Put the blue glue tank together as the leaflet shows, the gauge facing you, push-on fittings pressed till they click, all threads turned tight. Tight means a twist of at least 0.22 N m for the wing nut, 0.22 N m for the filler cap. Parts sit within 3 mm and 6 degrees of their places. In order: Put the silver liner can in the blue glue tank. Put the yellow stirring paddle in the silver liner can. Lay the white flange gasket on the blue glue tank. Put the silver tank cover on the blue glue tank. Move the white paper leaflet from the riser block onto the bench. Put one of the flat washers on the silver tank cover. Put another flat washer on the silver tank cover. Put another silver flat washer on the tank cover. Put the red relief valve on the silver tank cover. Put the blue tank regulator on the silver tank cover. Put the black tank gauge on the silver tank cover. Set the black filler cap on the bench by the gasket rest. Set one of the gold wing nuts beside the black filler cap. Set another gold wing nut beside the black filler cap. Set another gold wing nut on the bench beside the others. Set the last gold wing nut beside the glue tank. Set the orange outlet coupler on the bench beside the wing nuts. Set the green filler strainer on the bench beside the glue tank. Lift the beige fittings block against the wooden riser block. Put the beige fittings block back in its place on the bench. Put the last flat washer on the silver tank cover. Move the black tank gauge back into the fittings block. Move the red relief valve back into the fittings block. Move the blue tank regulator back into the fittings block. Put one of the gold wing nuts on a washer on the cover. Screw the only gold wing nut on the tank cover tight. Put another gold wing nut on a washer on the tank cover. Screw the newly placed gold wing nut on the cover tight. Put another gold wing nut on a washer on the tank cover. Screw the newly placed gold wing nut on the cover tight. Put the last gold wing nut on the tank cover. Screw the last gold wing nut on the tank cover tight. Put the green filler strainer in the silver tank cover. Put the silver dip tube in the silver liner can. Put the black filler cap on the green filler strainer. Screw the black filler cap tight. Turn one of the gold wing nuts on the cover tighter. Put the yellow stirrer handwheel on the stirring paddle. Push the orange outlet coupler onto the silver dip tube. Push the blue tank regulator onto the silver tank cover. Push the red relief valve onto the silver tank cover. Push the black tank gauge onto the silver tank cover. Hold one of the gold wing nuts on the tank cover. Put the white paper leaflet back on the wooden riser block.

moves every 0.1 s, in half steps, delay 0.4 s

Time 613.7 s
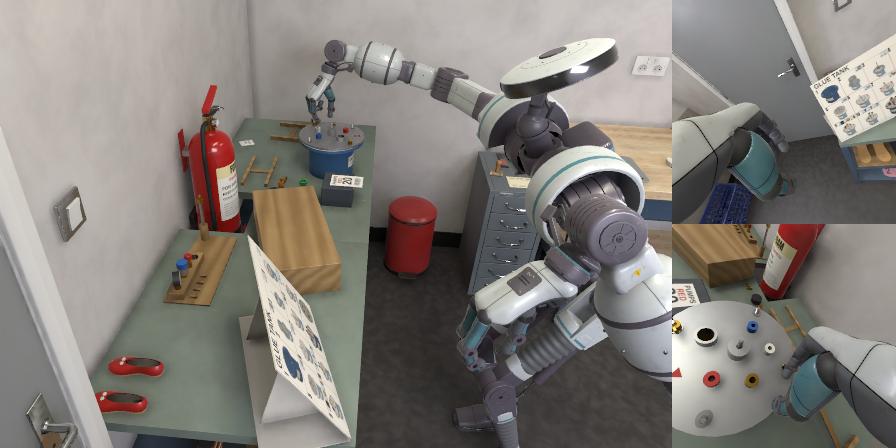C535 R496704744521597512415524454017t521532654i523584655m508554592e609661718 L564654395500600500595500532040t521473653i530412655m506412654e663685383

R479502516497500506500i498506501
R492502511490500519500i498506501
R503502505484500529500i498505501e564470522
R507504501483500535500
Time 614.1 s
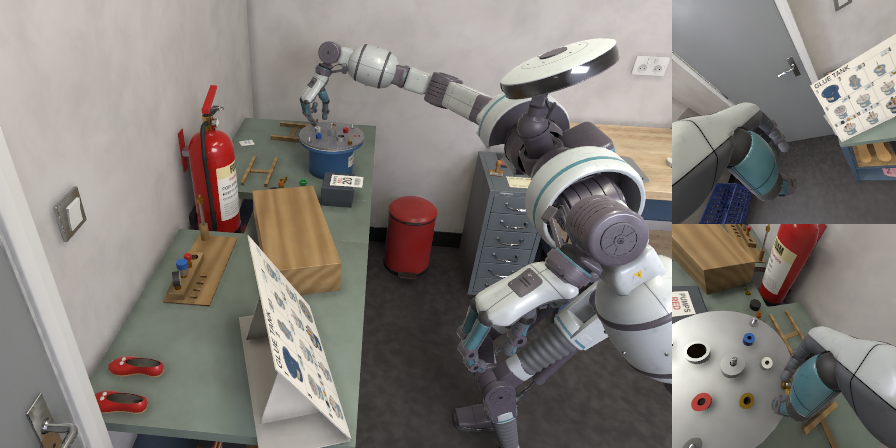C535 R489705739521597512415524453015t521532654i523580654m508554592e602666716 L564654395500600500595500532040t521473653i530412655m506412654e663685383

R506502499484500529500i499500500
R501502497489500517500i500498500
R498502496495500507500
hold
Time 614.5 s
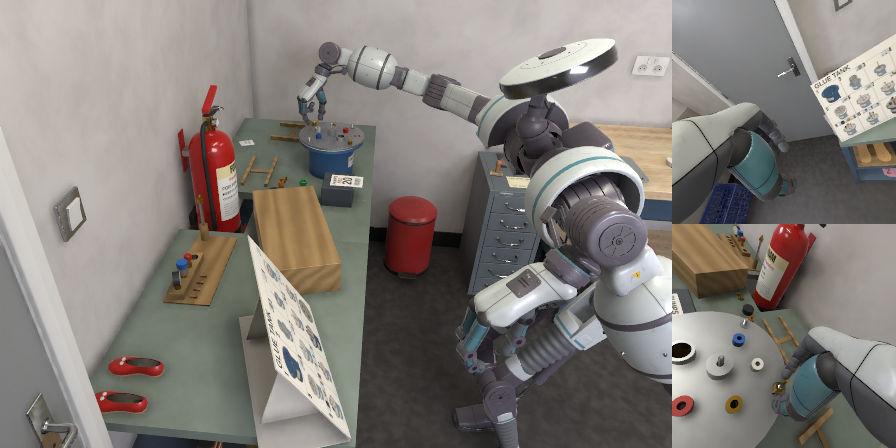C535 R486705741513599507414515452018t521532654i522586655m508554593e605666716 L564655395500600500595500532040t521473653i530412655m506412654e663685383

hold
R500502500500488500500t500504500i501495500e482512496
R498502501500474500500t500506500i501493500
R496502500500468500500i501492500
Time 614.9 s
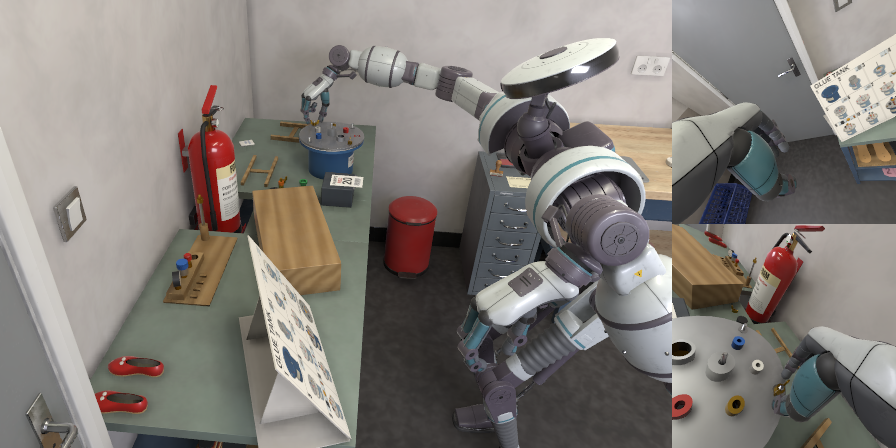C535 R487706741497600498413497451018t521532654i522586655m508554593e613660719 L565654395500600500595500532040t521473653i530412655m506412654e663685383

R497504499499466498500t500505500
R498504501501466497500t500504499i500495499
R497502499501466497500t501509498i501490497m501500497
R499502498502468499500t500501500i500500499m500500501
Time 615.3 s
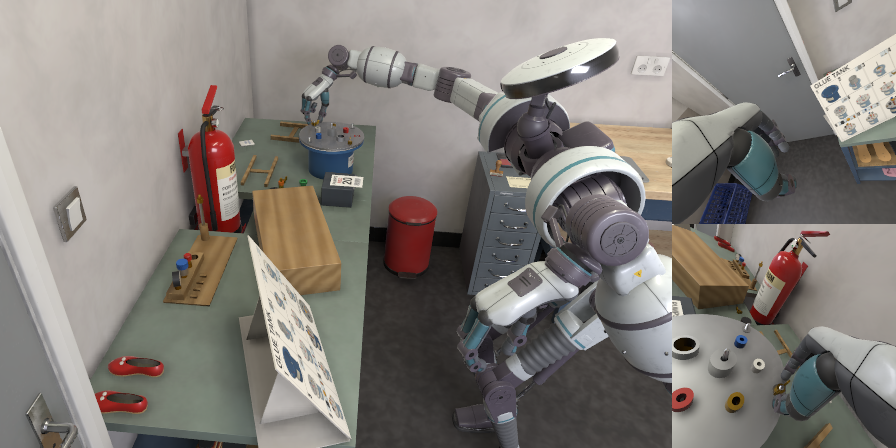C535 R487706741496600498417496444013t521534654i523582655m508554592e610662718 L565654395500600500595500532040t521473653i530412655m506412654e663685383

R499502498500470500500i500502500m500500501
R500502500499480498500
hold
hold
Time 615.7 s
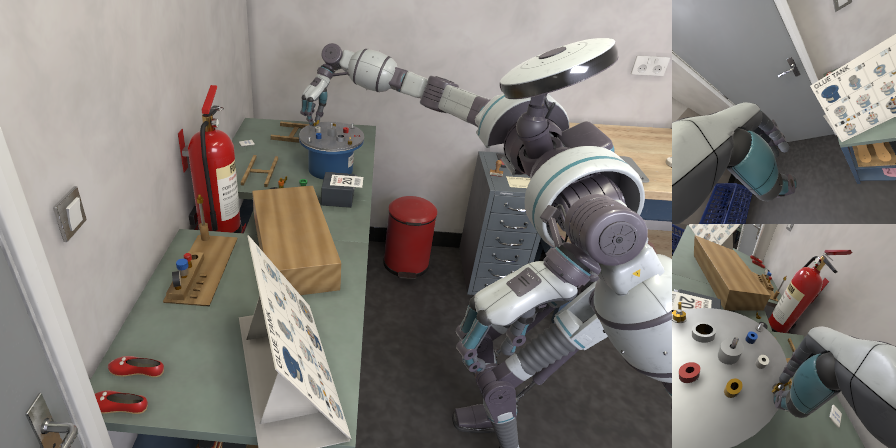C535 R486707741497600497433496426003t522541653i524574655m508554592e599669714 L564654395500600500595500532040t521473653i530412655m506412654e663685383

R502500499502500499500
hold
R500500500
R498500501500504500500
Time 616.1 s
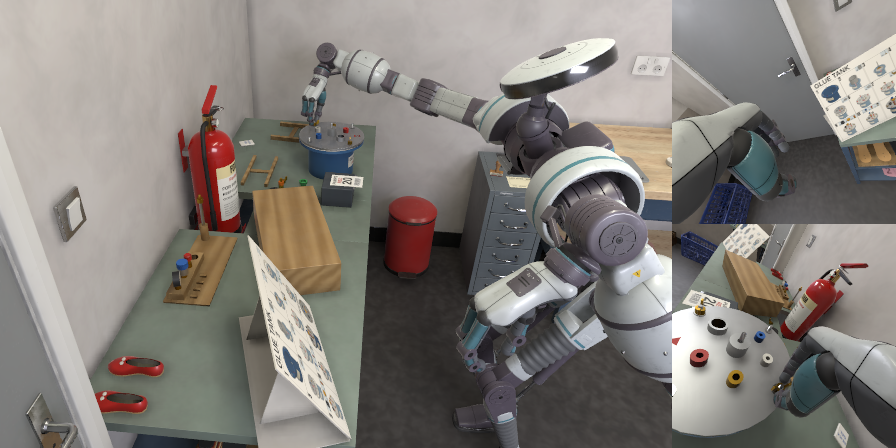C535 R486707741498600496444496417005t521540653i524576655m508554593e591670711 L564654395500600500595500532040t521473653i530412655m506412654e663685383

R500500500500524500500
R501500502500546500500
R504498503500560500500
R503496501499562503500e600436536
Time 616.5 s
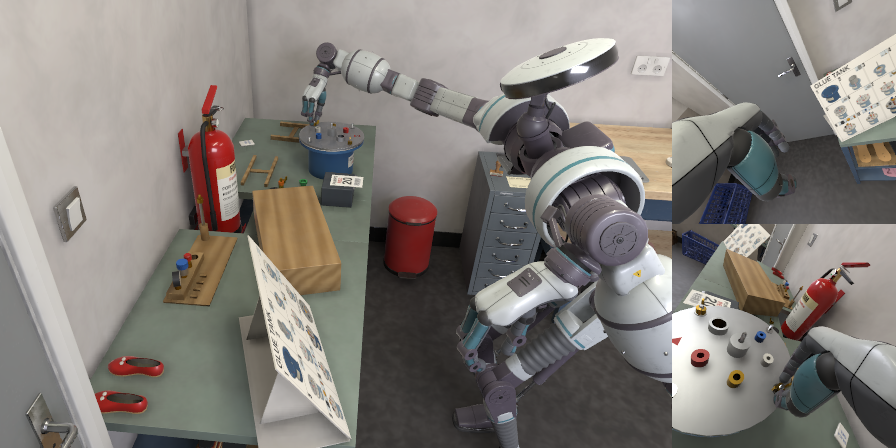C535 R486707741498600497444496417005t521540653i524576655m508554593e591670711 L564654395500600500595500532040t521473653i530412655m506412654e663685383

R501496497499562503500
R500496500500562504500
R500498500500562504500i499498500
R500496500500562504500
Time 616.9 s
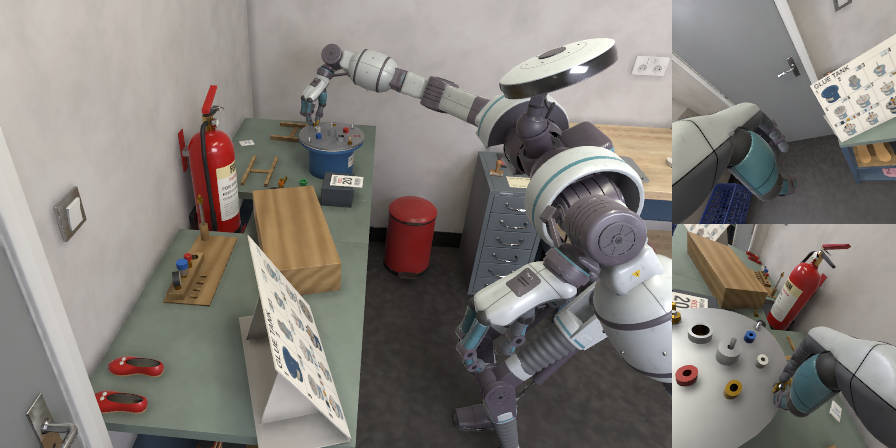C535 R486707741498600498428497431006t521539653i524576655m508554593e603668716 L564654395500600500595500532040t521473653i530412655m506412654e663685383

R500496500499562503500t503502499
R500498500499562503500
R500498500499562503500t505503499
R499496498501560502500t506504500e508448493
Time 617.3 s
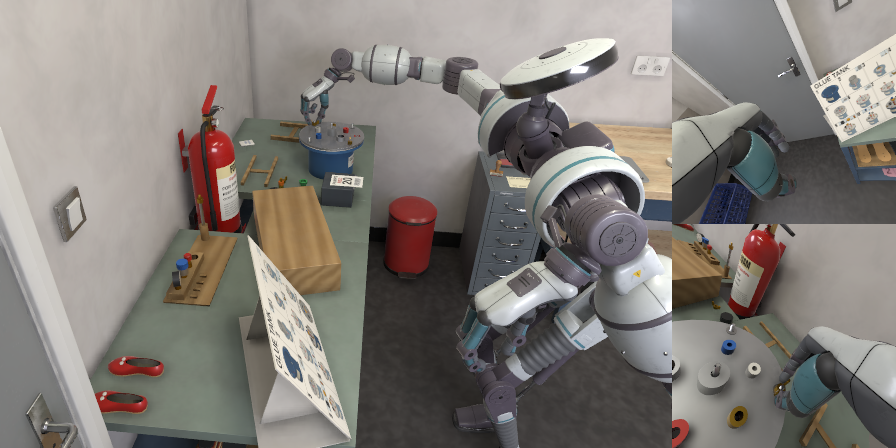C535 R486707741498600499404498473007t519538654i524577655m508554593e619650720 L564654395500600500595500532040t521473653i530412655m506412654e663685383

R501496497501560502500
R501496497501562502500t507505500e495490498
R501496497501564502500
R499498498501564502500t509505499i500497499
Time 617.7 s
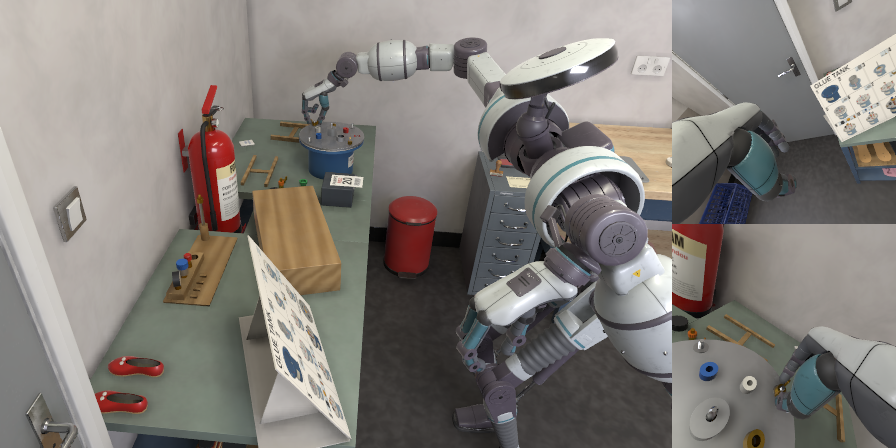C535 R486707741497600500401497516007t518538653i524577655m508554593e625635720 L564654395500600500595500532040t521473653i530412655m506412654e663685383

R499498498502560499500t511505499
R500498500502558499500t512506499
R502498499500558500500t513506500i499496499
R502498499500556500500t515507499e456660490
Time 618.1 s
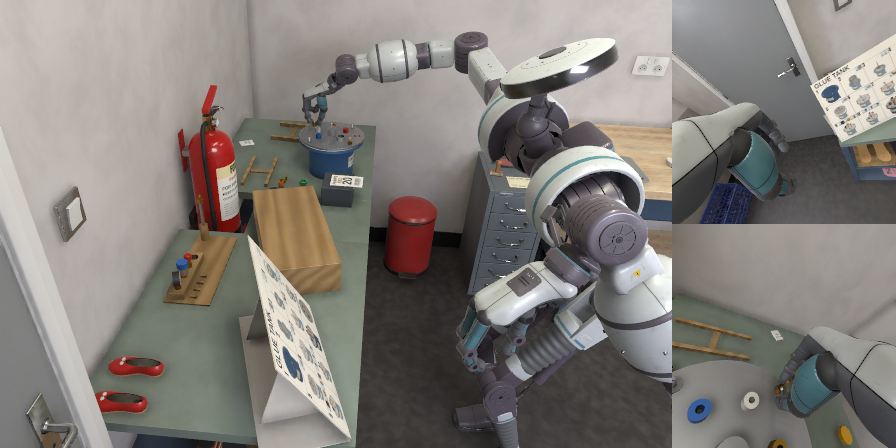C535 R487707741497600501416497555007t517538653i524578656m508554593e624632719 L564654395500600500595500532040t521473653i530412655m506412654e663685383

R502498499502552499500t514507499
R500498496501540497500t513508499
R500498496501530497500t513508498
R501498497501524497500t513508498
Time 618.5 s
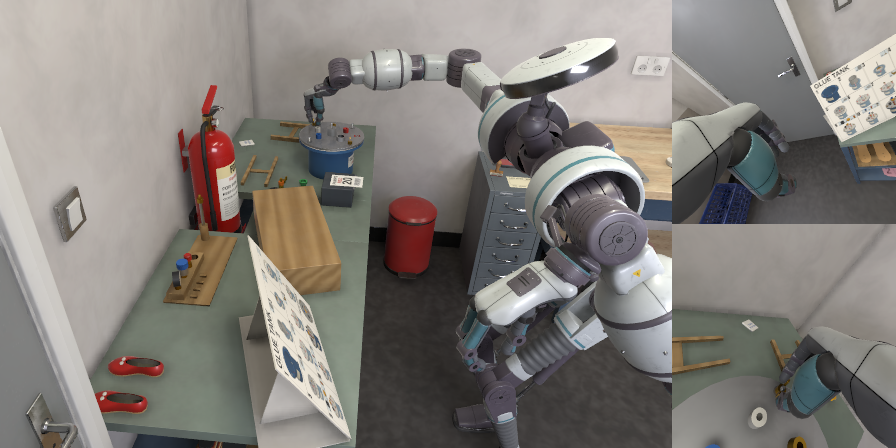C535 R487707741497600503444496583007t517538653i524577655m508554593e619649720 L564654395500600500595500532040t521473653i530412655m506412654e663685383

R499498498502522499500t513508498i499496498
R498498496502522499500t513508498i500496498
R498498496499528498500
R498498496499542498500t513509498e444536476
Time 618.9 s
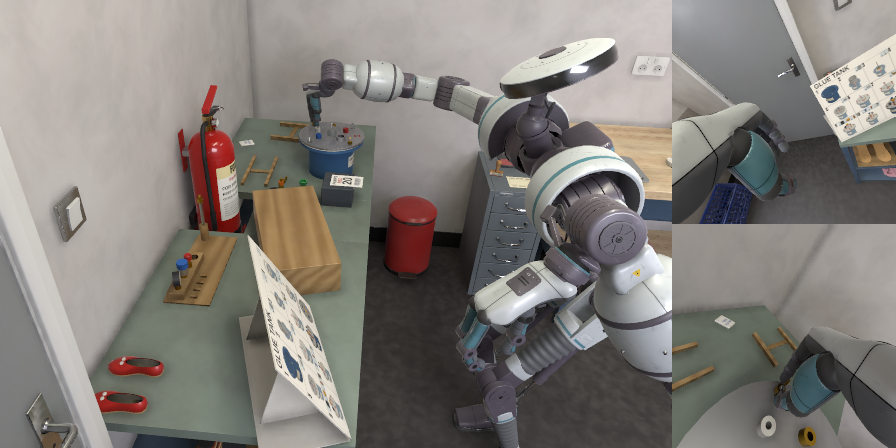C535 R487707741498600503469497595007t520539654i523577655m508554593e611669717 L564654395500600500595500532040t521473653i530412655m506412654e663685383

R496498497499548498500
R495498496502534499500t507506498i500498499
R498498496t503507498i500495499m500500498
R499498498t503510498i501492498m500499496
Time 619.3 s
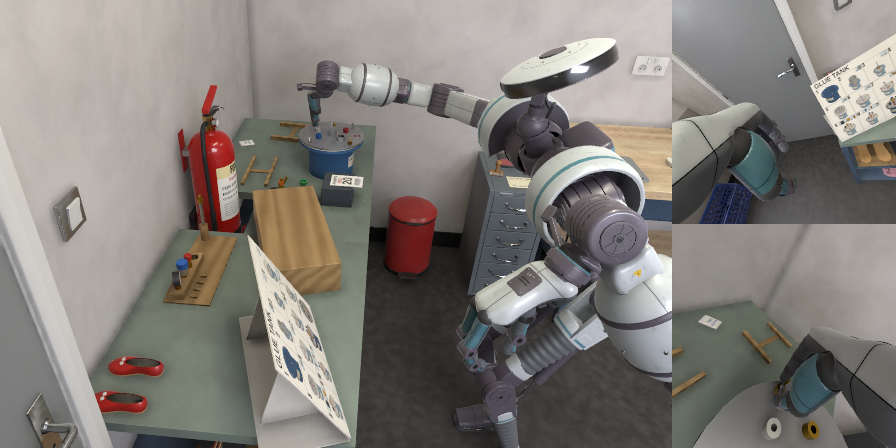C535 R487707741499600504484496599007t521539653i524577655m508554593e606675715 L564654395500600500595500532040t521473653i530412655m506412654e663685383

R499498498499504498500t504514497i502487497
Rt505515496i502486496m500500496
Rt505513497i501489497m500500496
Rt505510498i500493498m500500496
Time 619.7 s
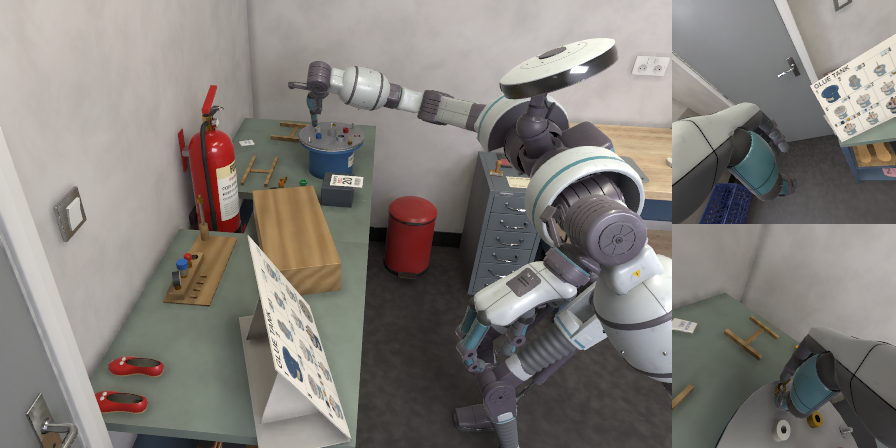C535 R487707741500600504506496600006t519540653i524578655m508554593e598680712 L564654395500600500595500532040t521473653i530412655m506412654e663685383

Rt505506499i500496499m500500496
R502498499t505505499i500497499m500500496
Rt505504499i500498499
Rt505501500m500501499
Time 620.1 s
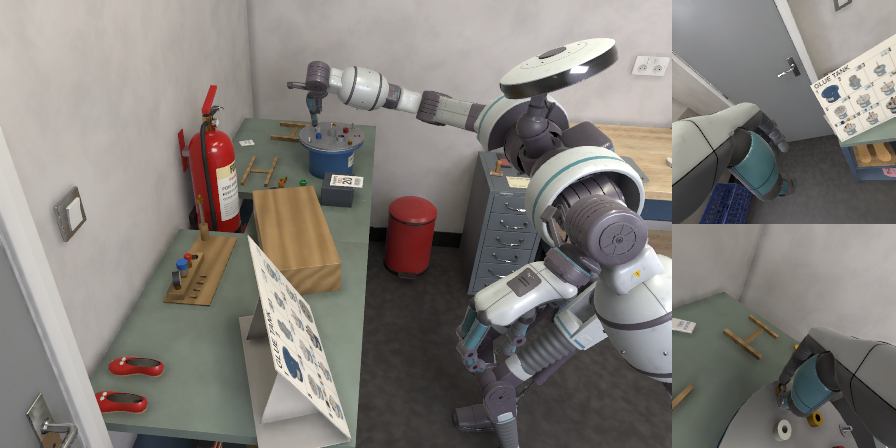C535 R487707740500600504507496600002t517542652i525574654m508554587e597680711 L564654395500600500595500532040t521473653i530412655m506412654e663685383

Ri499499500m500501502
Rm500501503
Ri499498500m500500503
R502500499500500500500m500500502
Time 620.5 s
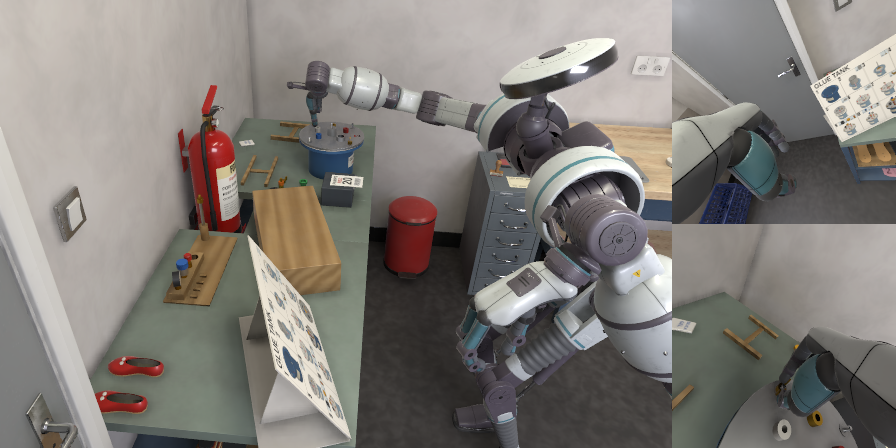C535 R487707740500600504507496600003t517542653i525576654m508554582e597680711 L564654395500600500595500532040t521473653i530412655m506412654e663685383

R503500501500484500500t504501500i499499500m500500502e526480513
R503498501500462500500t504499500i499501500m500499504
R504498500500446500500t504497500i499503500m500500506
R502496499498442501500t503497500m500499505
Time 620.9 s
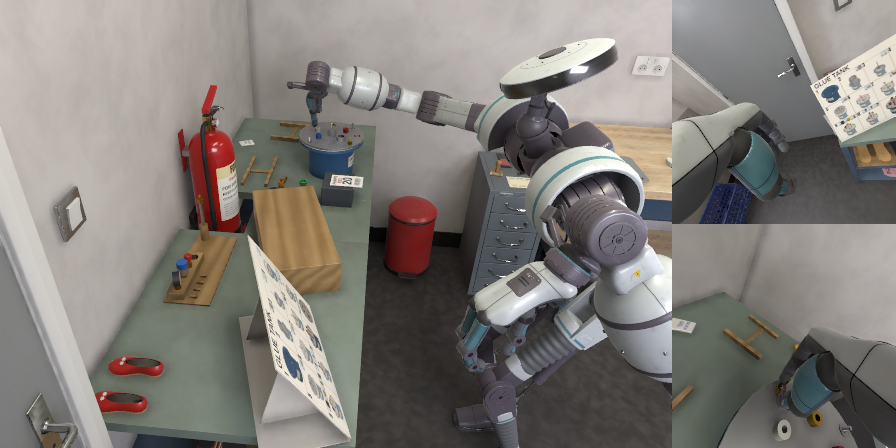C535 R486707740500600504507496600004t517541653i524576655m508555585e597680711 L564654395500600500595500532040t521473653i530412655m506412654e663685383

R501490497498450501500i500503500m500500503
R499486498498460501500i500501500m500500502
R499478498499474503500m500501501
R497470499499486503500
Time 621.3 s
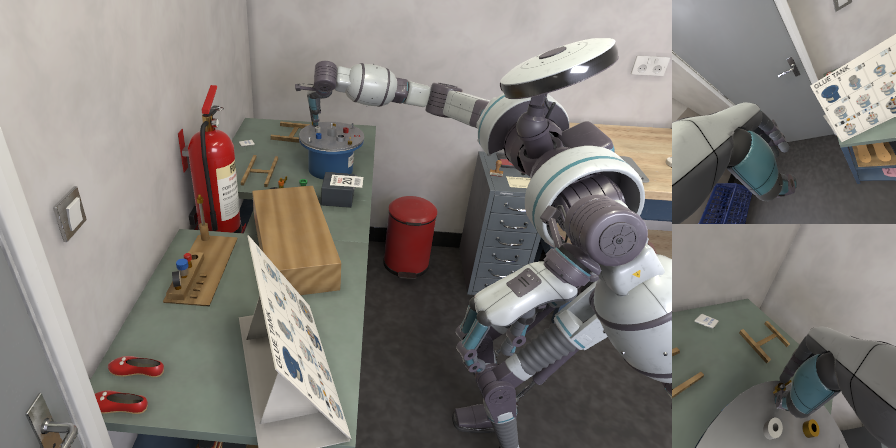C535 R487707741500600505479496598006t521539653i523577655m508554590e605674715 L564654395500600500595500532040t521473653i530412655m506412654e663685383

R498474501498486501500
R498488501498476501500
R501496502498466501500
R502496499498464501500
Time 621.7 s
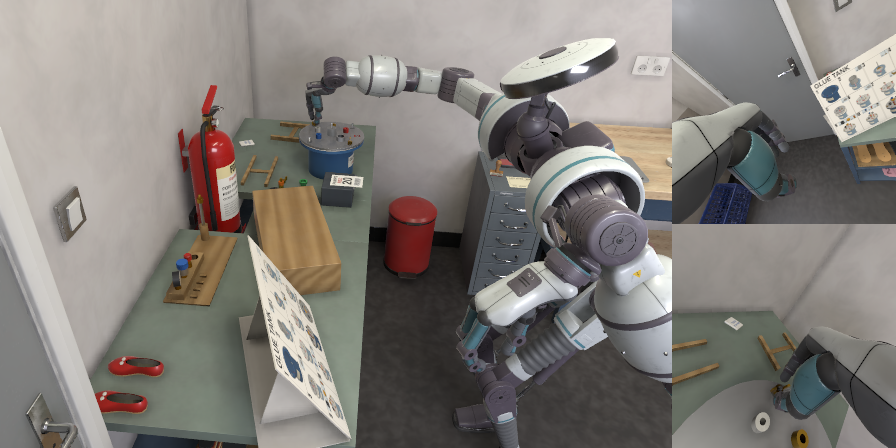C535 R487704740499600504456496590009t522538653i523579655m508554593e615661719 L564654395500600500595500532040t521473653i530412655m506412654e663685383

R500498500498464501500
R498500501498464501500
R499500503498462501500
R500500504498464501500
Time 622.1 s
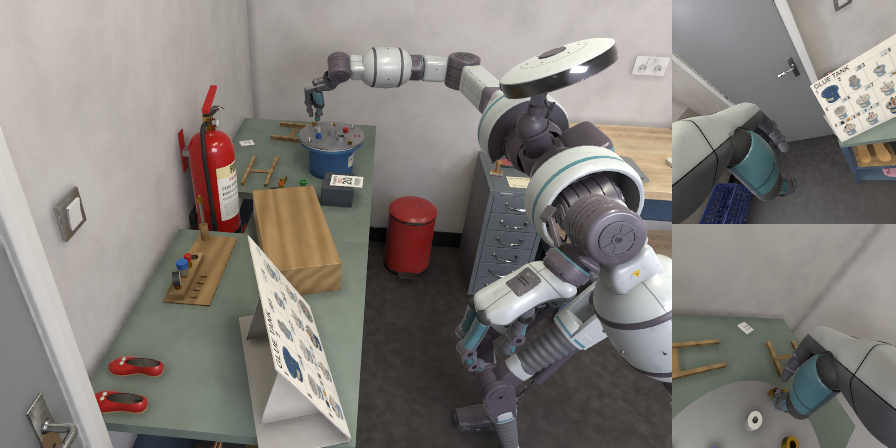C535 R487701741498600504443496582009t522538653i523579655m508554593e620648720 L564654395500600500595500532040t521473653i530412655m506412654e663685383

R500500504498474501500
R501500502
hold
hold
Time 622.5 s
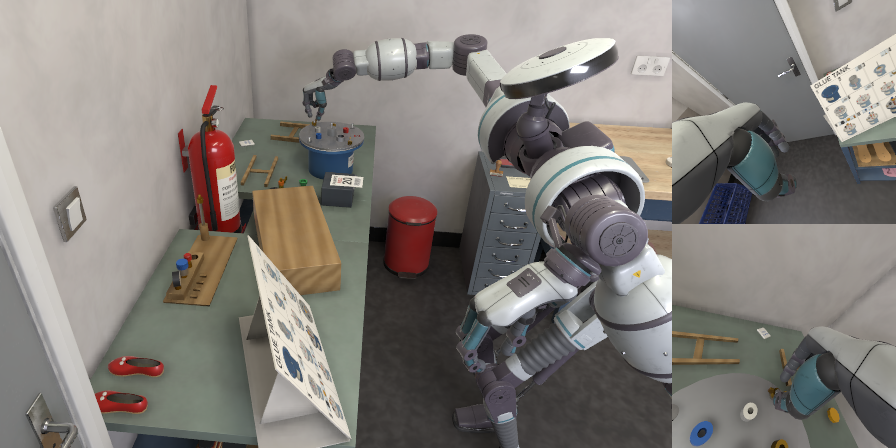C535 R487701740498600502422497563009t522537653i523579655m508554593e623634720 L564654395500600500595500532040t521473653i530412655m506412654e663685383

hold
hold
hold
R498502501
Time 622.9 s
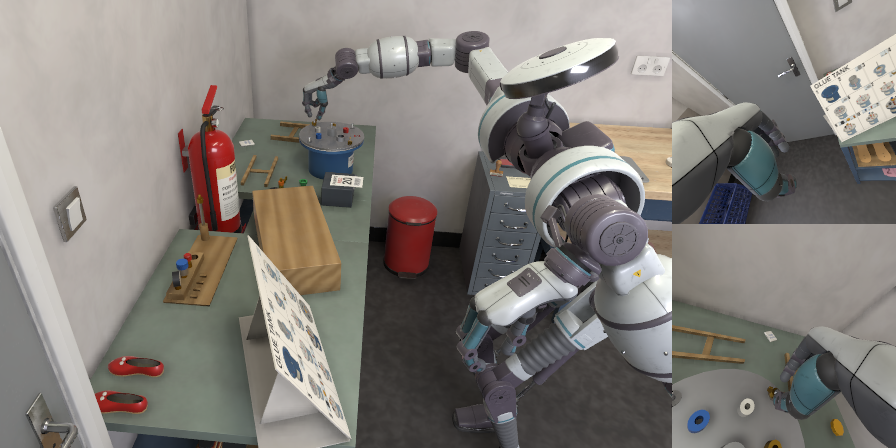C535 R487701741497600502417497556009t522537653i523579655m508554593e625631719 L564654395500600500595500532040t521473653i530412655m506412654e663685383

hold
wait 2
R502510504t500502500i500498500
R505522504503500501500i500497499
R505528504t501510497i502489497m500500497
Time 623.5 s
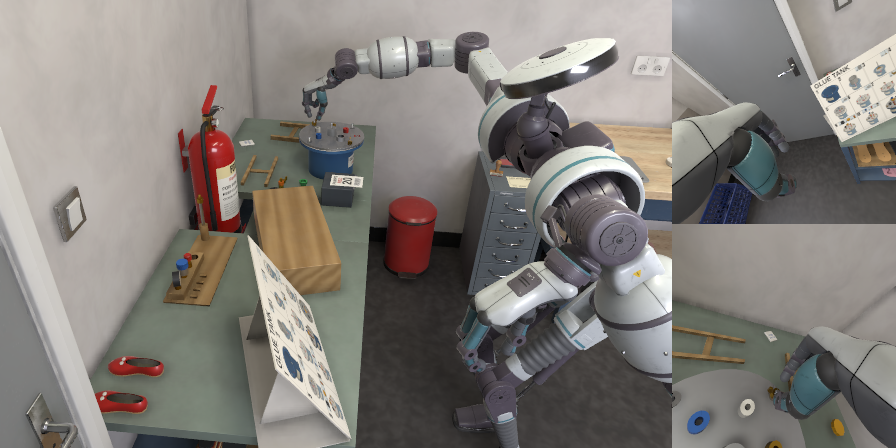C535 R487701741497600501417497556009t522537653i523579655m508554593e625632719 L564654395500600500595500532040t521473653i530412655m506412654e663685383

R501524502t500501500i500499500m500499500
R500516500t500505499i501495499m500500499
Rt500510497i501491497m500500497
R500500500t500498501i500502501m500500501
Rt500501500i500499500m500500499
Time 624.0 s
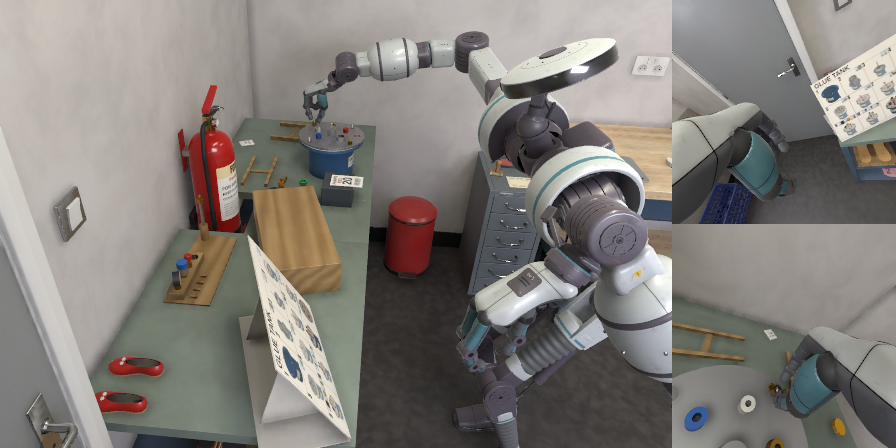C535 R487705742497600503417496556004t522540653i524575654m508555592e625631719 L564654395500600500595500532040t521473653i530412655m506412654e663685383

Rm500500498
Rt500502500i500497500m500500496
R500502500499502498500i500498500m500500496
R499504498499522498500t500501500i500499500m500500496
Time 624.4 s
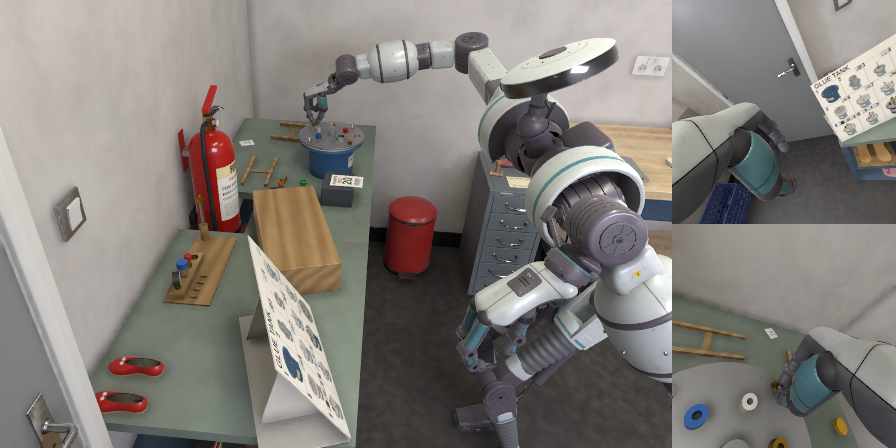C535 R487706742497600503417496556000t522546651i525571653m509554590e625632720 L564654395500600500595500532040t521473653i530412655m506412654e663685383

R499504498500544500500t500499500i500501500
R499504498500556500500i500500501m500500499
R500504500500560500500m500500501
R500506500502562499500i500501500m500500502e459656495
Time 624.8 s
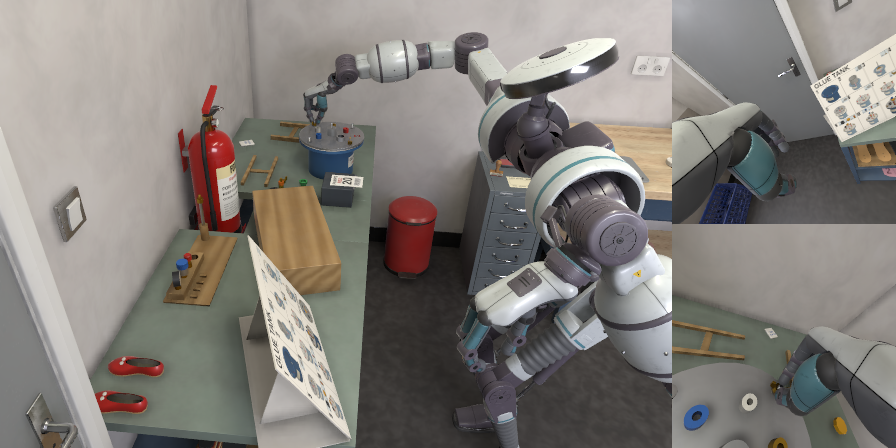C535 R487706742497600502418496556000t521545652i524571654m509554588e624632720 L564654395500600500595500532040t521473653i530412655m506412654e663685383

R501506502502562499500m500500503
R500504500501560497500t501499501m500500503
R499504498501560497500
R498504496503560496500m500500502
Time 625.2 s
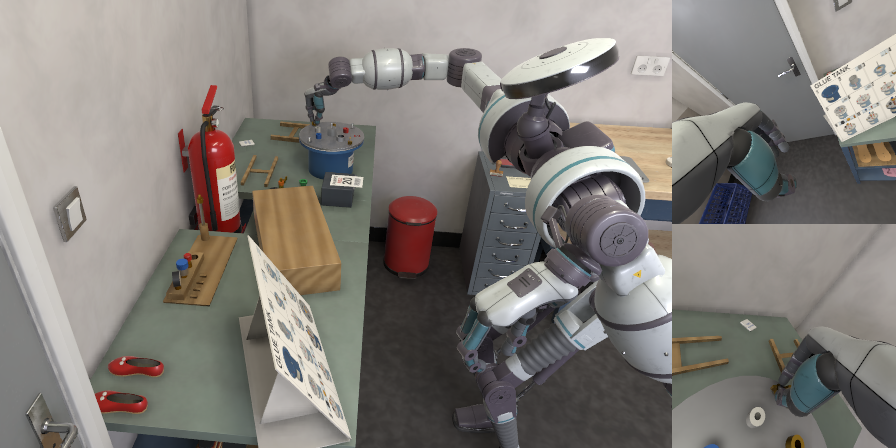C535 R487706741498600503446497584000t521543652i524572655m509554586e620645720 L564654395500600500595500532040t521473653i530412655m506412654e663685383

R498504496503560496500
R498504496503558496500
R500506496501554497500t503501500m500500501e432516471
R499504494501544497500e453472489
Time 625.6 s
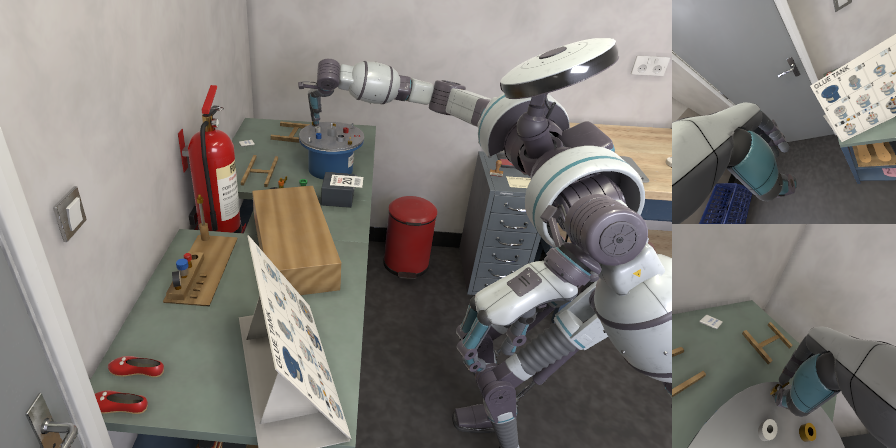C535 R488706742499600503480497598002t520542653i524573654m509554589e608672716 L564654395500600500595500532040t521473653i530412655m506412654e663685383

R500504496501534497500t506500500i499500500e472442504
R503504496502528499500e482434508
R503504496500526500500e487442505
R503504496499526498500e482444501
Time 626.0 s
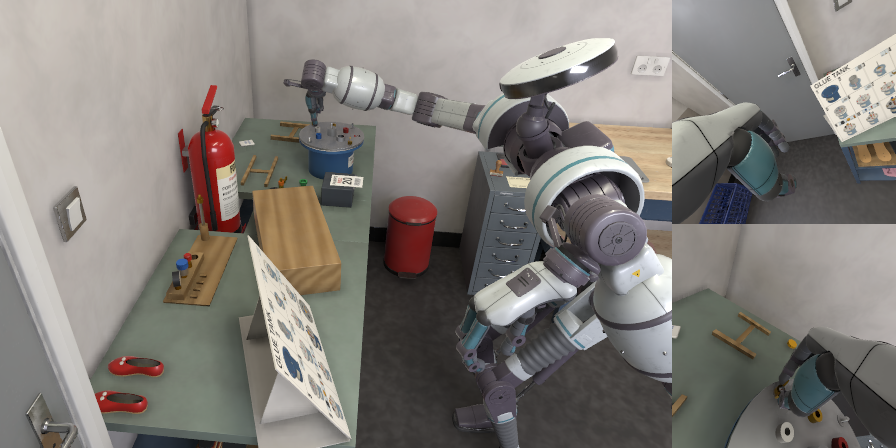C535 R487706741501600503523497597003t514541653i525575655m509554590e593681709 L564654395500600500595500532040t521473653i530412655m506412654e663685383

R504504498499524498500t509499501e481452499
R505504497497518499500e488466500
R504506495497512499500e490480499
R504506495497512499500e492484498
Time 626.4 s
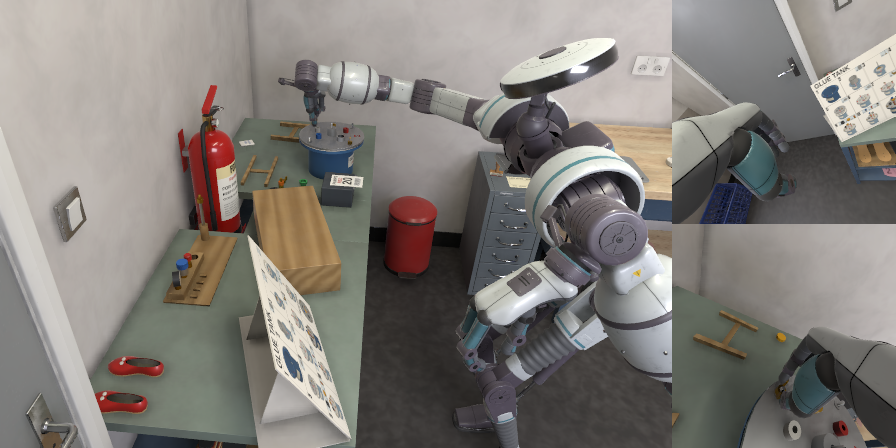C535 R486706741501600504539496592003t512542652i526576655m509554591e589669710 L564654395500600500595500532040t521473653i530412655m506412654e663685383

R503504496499512498500
R503504496499512498500e491486496
R504506495499512498500
R504506495499512498500e494484497
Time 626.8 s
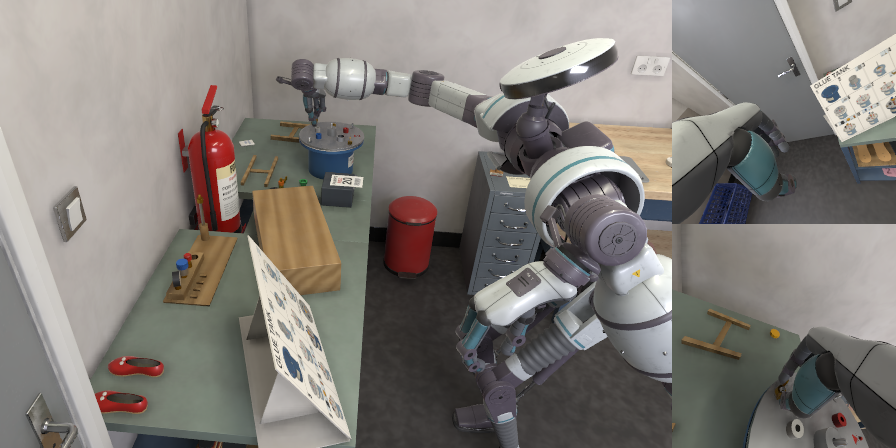C535 R487706741502600504547496588003t513541652i526575655m509554591e587661711 L564654395500600500595500532040t521473653i530412655m506412654e663685383

R503506496499512498500
R503504496500512500500e489480497
R504506495498512501500
R504506495497510499500e489488497
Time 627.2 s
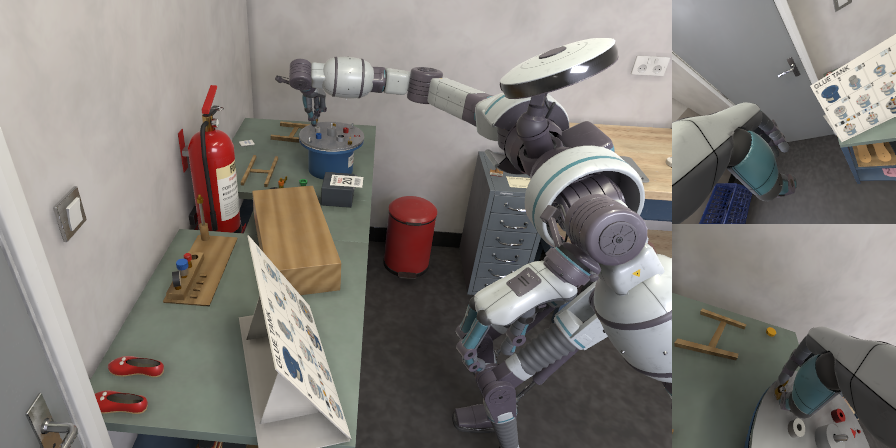C535 R487706741502600504552496585004t512541652i526575655m509554591e585659710 L564654395500600500595500532040t521473653i530412655m506412654e663685383

R502506495499510498500e485488494
R502506495499512498500
R502506495499512498500e490486494
R502506495499512498500
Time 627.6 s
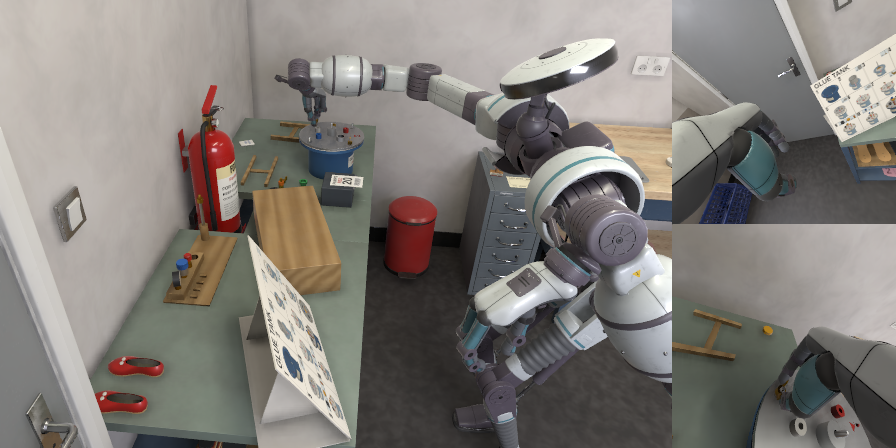C535 R487706741502600504557496582004t512541652i526575655m509554591e584655710 L564654395500600500595500532040t521473653i530412655m506412654e663685383

R502506495499514498500e484484493
R503506496497518499500e486482492
R503506494497518499500e486480492
R503506494499518498500e484486491
